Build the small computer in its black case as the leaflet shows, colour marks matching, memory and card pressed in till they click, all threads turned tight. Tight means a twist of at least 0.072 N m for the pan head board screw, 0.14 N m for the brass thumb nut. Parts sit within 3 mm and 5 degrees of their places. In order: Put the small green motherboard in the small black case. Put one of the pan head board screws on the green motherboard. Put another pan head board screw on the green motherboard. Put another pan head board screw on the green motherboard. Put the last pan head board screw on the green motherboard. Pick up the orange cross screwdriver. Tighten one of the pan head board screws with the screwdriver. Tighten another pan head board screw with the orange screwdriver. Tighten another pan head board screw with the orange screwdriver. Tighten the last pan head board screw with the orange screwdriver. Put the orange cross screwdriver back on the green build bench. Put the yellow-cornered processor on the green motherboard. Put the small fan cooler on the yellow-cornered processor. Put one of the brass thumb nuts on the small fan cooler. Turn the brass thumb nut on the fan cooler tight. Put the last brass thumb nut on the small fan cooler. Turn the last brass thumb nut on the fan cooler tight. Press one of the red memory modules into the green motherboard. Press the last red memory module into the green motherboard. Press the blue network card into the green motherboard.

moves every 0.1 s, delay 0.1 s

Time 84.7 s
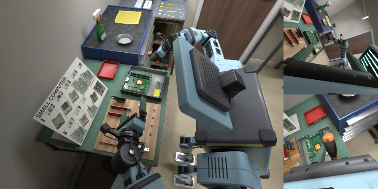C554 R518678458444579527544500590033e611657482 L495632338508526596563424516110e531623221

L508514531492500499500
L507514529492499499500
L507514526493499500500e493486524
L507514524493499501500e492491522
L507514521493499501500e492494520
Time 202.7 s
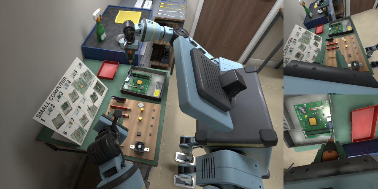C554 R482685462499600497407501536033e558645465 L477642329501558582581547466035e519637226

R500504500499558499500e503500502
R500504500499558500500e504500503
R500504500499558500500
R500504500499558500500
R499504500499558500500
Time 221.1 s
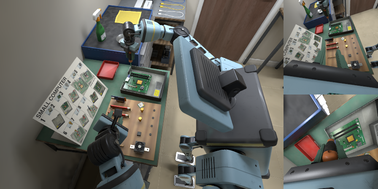C554 R482685462500600504594502466033e558643465 L476642329501558582581547466035e519637226

R500500499500448500500
R500500499501448500500
R500500500501448500500
R501500501501448500500
R501500501500448500500e501498501
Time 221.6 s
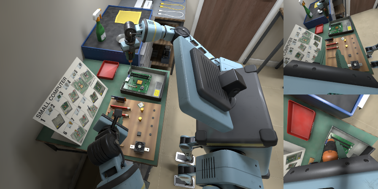C554 R482685462497600502580502559033e559645466 L476642329501558582581547466035e519637226

R500500500500448500500
R500499499501448500500
R500499500501448500500
R500500501500448500500
R500500500500448500500
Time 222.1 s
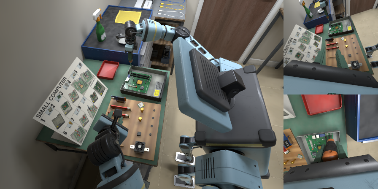C554 R482685462497600498496501600033e559645466 L476642329501558582581547466035e519638226

R501501500501451500500
R500504500501469500500
R500506500
R500505500
hold
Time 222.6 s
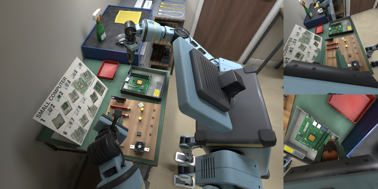C554 R482685462497600497443501582033e559646466 L477642329501558582581547466035e519637226

hold
R500505500499521499500
R500505500499542499500e503497501
R500505500499550500500
R500505500499551500500
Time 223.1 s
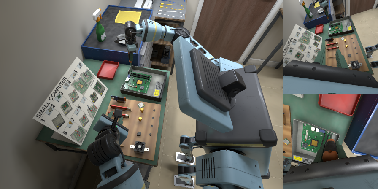C554 R482685462496600498488501599033e560645466 L477641329501558582581547466035e519637226

R499505500499551500500
R499505500499550500500
R499505500499543500500
R499505500499536500500
R499505500499532500500
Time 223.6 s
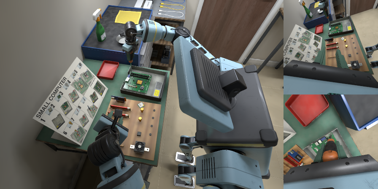C554 R482685462496600501565502576033e559645466 L477642329501558582581547466035e519637226

R499505500500531500500
R499505500500532500500
R499505500499532500500e500496499
R499505501499532500500e500497499
R499505500500532500500
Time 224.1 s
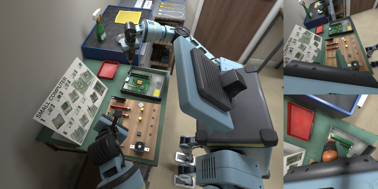C554 R482685462498600503596502528033e559643465 L477642329501558582581547466035e519637226

R499505500500531500500
R500505501499531500500
R500505501499532500500
R499505501500531500500
R499505500500524500500
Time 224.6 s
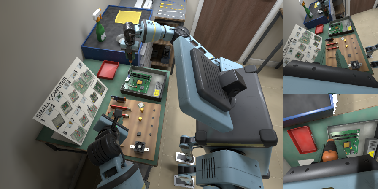C554 R482685462500600504596501473033e558643464 L477642329501558582581547466035e519637226

R500505501500516500500
R500505501500512500500
R500505501500511500500
R499505501500512500500
R499505501500512500500
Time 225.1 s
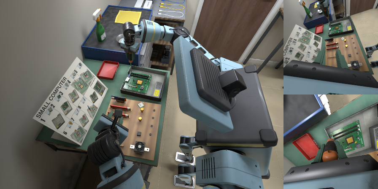C554 R482685462500600504587502451033e557643464 L477642329501558582581547466035e519637226

R499501500500500500500
hold
R500501501
hold
hold
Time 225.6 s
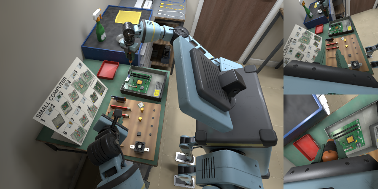C554 R482685462500600503588501452033e557643464 L476642329501558582581547466035e519637226

hold
R500501500500499500500
R500501500500497500500
hold
hold
R500494500
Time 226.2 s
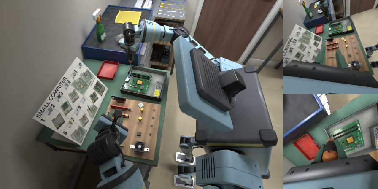C554 R482685462500600503589501454033e557644464 L476642329501558582581547466035e519637226

R499486500500498500500
R499477497500490500500
R499475494500481499500
R498483492500469499500
R497494490500459498500
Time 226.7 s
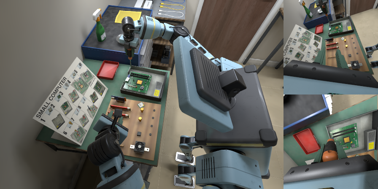C554 R481676460500600503598500481033e555640462 L476642329501558582581547466035e519637226

R497500489500455498500
R497500488500455499500
R497499488500455499500
R497499489500454498500
R496500489500454498500
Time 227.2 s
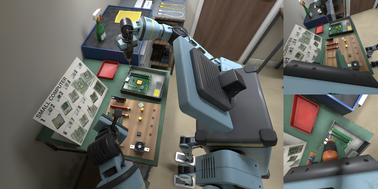C554 R479676453501600503579497562033e553640460 L476642329501558582581547466035e519637226

R496500489499454499500e496497496
R497500488499454499500
R497499488500454499500
R497500489500455498500
R497500489499455498500
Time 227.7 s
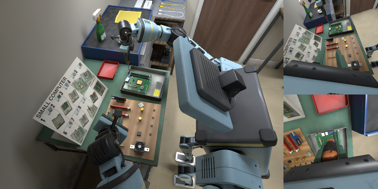C554 R478676447502600502505497600033e550640457 L476642329501558582581547466035e519637226

R497500489499454499500
R497500489499454499500
R497499489499455499500
R497499488499455499500
R497500488499454499500
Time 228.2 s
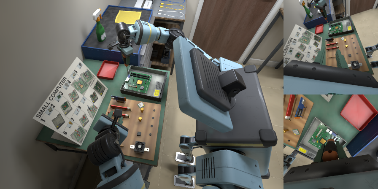C554 R476675441502600501427500569033e548641455 L476642329501558582581547466035e519637226

R497500489499454499500
R497499489499455499500
R497499489499454499500e495497494
R497500489499454499500e495497494
R497500489499455499500
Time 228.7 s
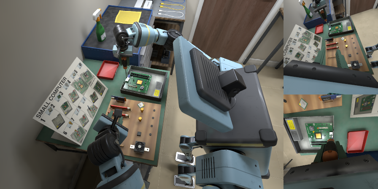C554 R474675435503600501401503489033e545640452 L476642329501558582581547466035e519637226

R497500488499454499500
R497499489499455499500
R497499489499455499500
R497500488499454500500e496493494
R497502488499455500500e498492495
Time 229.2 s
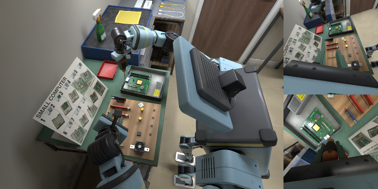C554 R473675428503600501444503418033e542640449 L476642329501558582582547466035e519637226

R497504490499458499500
R498512493499472499500
R499518497499486500500
R500514500499495500500
hold
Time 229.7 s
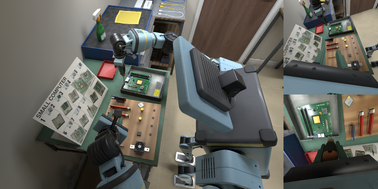C554 R472681426504600501485501401033e542642448 L476642329501558582582547466035e519637226

hold
hold
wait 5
R500502500
R499505500
R500506500
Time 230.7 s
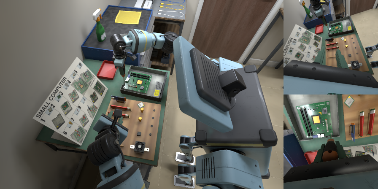C554 R472682425504600500485501401033e542643448 L476642329501558582581547466035e519637226

R500505500
R500504500
R500504500
R500504500
R500505500
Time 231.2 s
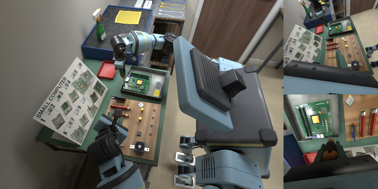C554 R472684425504600500485501401033e542644449 L476642329501558582581547466035e519637226

hold
hold
R500504501500524500500
R500504501500548500500
R500504501499557500500
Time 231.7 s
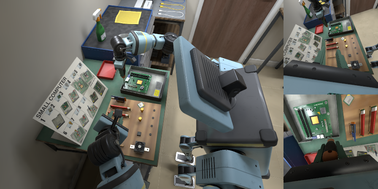C554 R472684425503600500462501408033e542644449 L476642329501558582581547466035e519637226

R500504500499558500500e503497503
R500504500500559499500
R500504499500559499500
R500504499499559500500
R500504500499558500500
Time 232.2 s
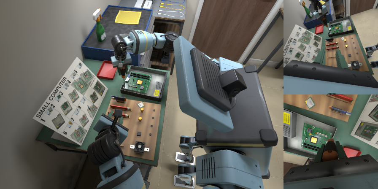C554 R472684425501600497400501490033e543642451 L476642329501558582581547466035e519637226

R500504500499558500500
R499504499499559500500
R499503499499559500500e503496502
R499503499499558500500
R499503499499558500500
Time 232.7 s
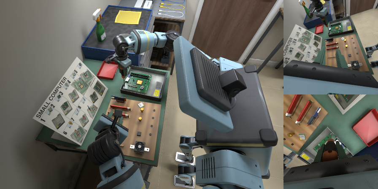C554 R472685425498600498445501584033e545641452 L477642329501558582582547466035e519637226

R499503499499558500500
R499503499499559501500
R499503499499558501500e500494499
R498503500499558501500
R498503500499558501500
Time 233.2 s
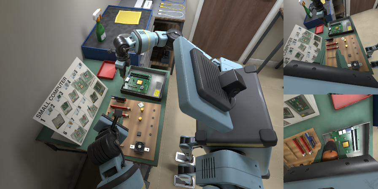C554 R472685425497600501548501588033e545638451 L477642329501558582581547466035e519637226

R498503500499559501500
R498503500499558501500
R498503501499558501500
R498503501500558501500e499495496
R499503501500559501500
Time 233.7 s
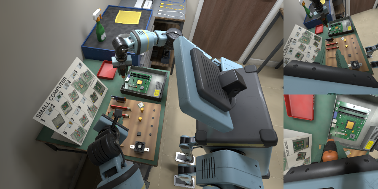C554 R472685425499600503600501498033e544637449 L477642329501558582581547466035e519637226

R499503501500554501500
R499503501500535501500
hold
hold
hold
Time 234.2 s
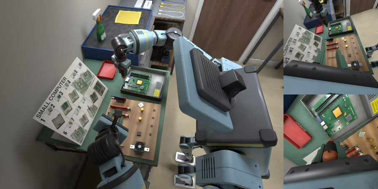C554 R472685425501600503579501439033e544636448 L477642329501558582581547466035e519637226

R499500501
R499496501501496500500
R499496500501477500500
R499497500501455501500
R500499500500445500500
R500500500500444500500e503501504
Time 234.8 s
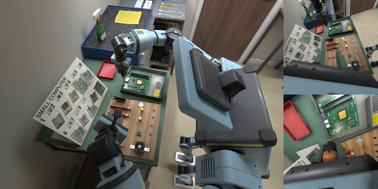C554 R472684425499600504598501480033e544637449 L476642329501558582581547466035e519637226

R500500499501443500500
R500499499501443500500
R500500499500443500500
R500500500500443500500
R501500501501443500500
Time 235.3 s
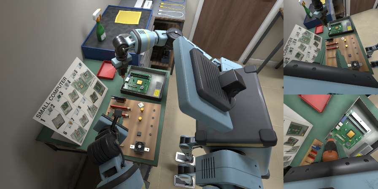C554 R472684425497600501564501576033e545639451 L476642329501558582581547466035e519637226

R501500500501443500500
R500500499500443500500e500503501
R500500500500443500500
R500499500500443500500
R501500500501443500500
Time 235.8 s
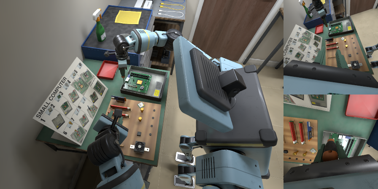C554 R472684425497600497464502593033e545641452 L476642329501558582581547466035e519637226

R501500500501443500500
R500500500501443500500
R500500500500443500500e498499497
R500500500500443500500
R500499501501443500500
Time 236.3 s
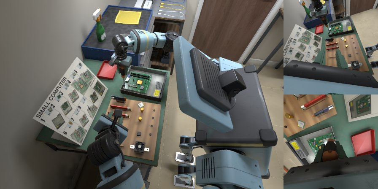C554 R472684425501600496401501512033e543642451 L476642329501558582581547466035e519637226

R500500501501444500500
R500500500500443500500
R500501500500447500500
R500504500501467500500
R500506500501492500500
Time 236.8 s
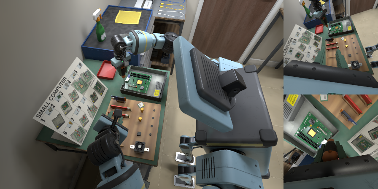C554 R472684425503600498436501423033e542644449 L476642329501558582582547466035e519637226

R500505500500522500500
R500503501499545500500
R500504500499555500500e503497503
R500504500499558500500
R500504499499559500500
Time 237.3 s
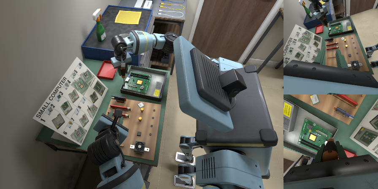C554 R472685425502600497403501474033e543643451 L477642329501558582581547466035e519637226

R499504499499559500500
R499504499499558500500
R499504500499558500500
R499504500499558500500
R499504500499558500500e505497503
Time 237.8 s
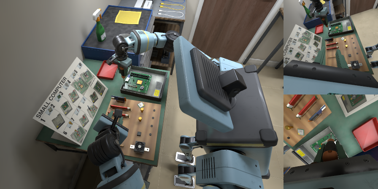C554 R472685425499600497431501573033e544642452 L477642329501558582581547466035e519637226

R499504499499558501500e503495502
R499504499499558501500e501497501
R499504500499558501500e502496501
R498504500499558501500
R498504500499558501500
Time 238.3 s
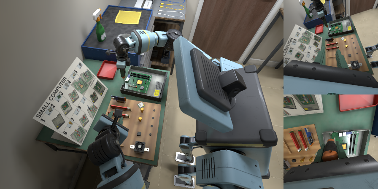C554 R472685425497600500531501595033e545639452 L477642329501558582581547466035e519637226

R498504500499558501500
R498504500499558501500
R498504500499559501500
R498504501499558501500e499495497
R499504501499558501500
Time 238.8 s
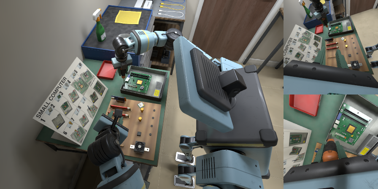C554 R472685425499600503598501518033e544637450 L477642329501558582581547466035e519637226

R499504501500558501500
R499504501500554501500
R499504501500534500500
R499504501500513500500
hold
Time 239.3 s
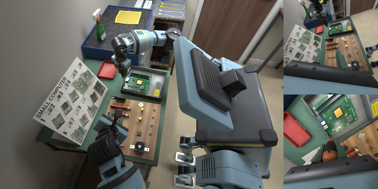C554 R472685425502600503580501440033e543636448 L477642329501558582581547466035e519637226

hold
R499500501
R499497501500496501500
R499496500501477501500
R500497500501456501500
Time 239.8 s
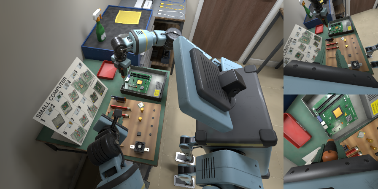C554 R471684425501600504588501452033e544636449 L476642329501558582582547466035e519637226

R500499500501445500500
R500500500500443500500
R500500499500444500500e504500504
R500500499501443500500
R500499499501443500500
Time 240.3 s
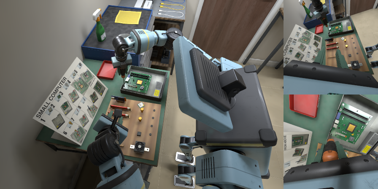C554 R471684425497600502585501552033e545637451 L476642329501558582582547466035e519637226

R500500500500443500500
R500501501500444500500
R501500500501443500500
R501500499501443500500
R501500500500443500500
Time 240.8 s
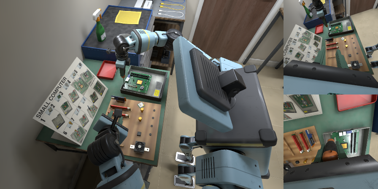C554 R472684425497600499495501600033e545641452 L476642329501558582581547466035e519637226

R500499500500443500500e498502499
R500500500501443500500
R500500500501443500500
R500500500500443500500
R500500500500443500500
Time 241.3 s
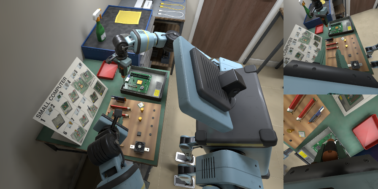C554 R472684425500600496410502544033e544643451 L476642329501558582581547466035e519637226

R501500501501443500500
R501500501501443500500e498499497
R500500500500443500500
R499499500500443500500
R500501500501447500500
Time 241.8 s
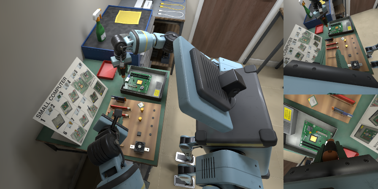C554 R472684425503600498418501442033e542643450 L476642329501558582582547466035e519637226

R500504500501466500500
R500506500500491500500
R500505501500522500500
R500504500500546500500
R500504500499555500500e502498503
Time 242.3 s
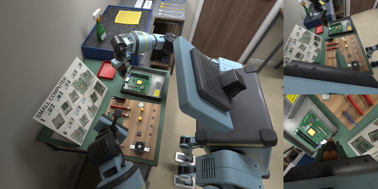C554 R472685425503600498416501446033e542644450 L477642329501558582581547466035e519637226

R500504500499557500500e503498504
R500504500499558500500e503498504
R500504499499558500500
R500504499499558500500
R499504499499558500500
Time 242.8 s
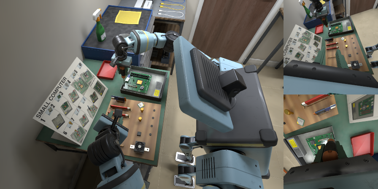C554 R472685425499600497412501547033e544643452 L477642329501558582581547466035e519637226

R499504500499558500500
R499504500499559500500
R499504500499558500500e502496501
R499504499499558501500e502495501
R499504499499558501500e502496501
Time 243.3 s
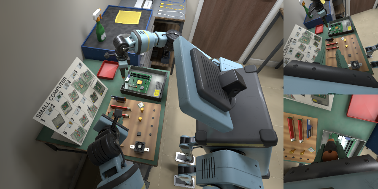C554 R472685425497600499499501600033e545641452 L477642329501558582581547466035e519637226

R498504500499558501500
R498504500499559501500
R498504500499558501500
R498504500499558501500
R498504501499558501500
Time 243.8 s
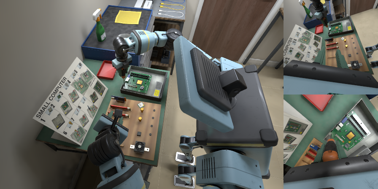C554 R472685425498600503587501549033e544639451 L477642329501558582581547466035e519637226

R499504501499558501500e499494497
R499504501500559501500
R499504500500558501500
R499504501500554501500
R499504501500534501500
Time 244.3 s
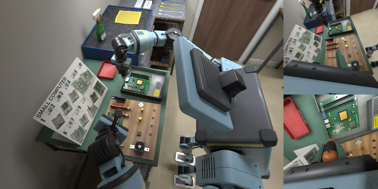C554 R472685425501600504586501449033e544636449 L477642329501558582581547466035e519637226

R499504501500513500500
hold
hold
R499501501500501501500
R499497501500497501500
R499497501500477501500
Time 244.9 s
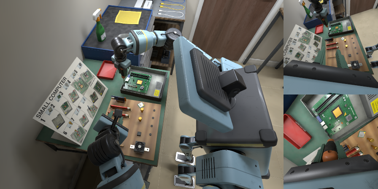C554 R472685425502600503580501440033e543636448 L476642329501558582581547466035e519637226

R499497500501455501500
R500499499501445500500
R500500500501444500500
R500501500500443500500
R500500499500443500500e503502504
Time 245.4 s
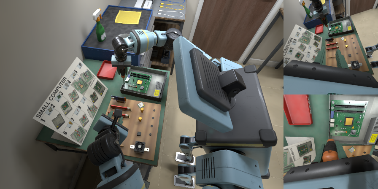C554 R471684425498600503597501522033e544639451 L476642329501558582581547466035e519637226

R501499499501443500500
R501500500501444500500
R500501500500444500500
R500500500500443500500
R500499500501443500500
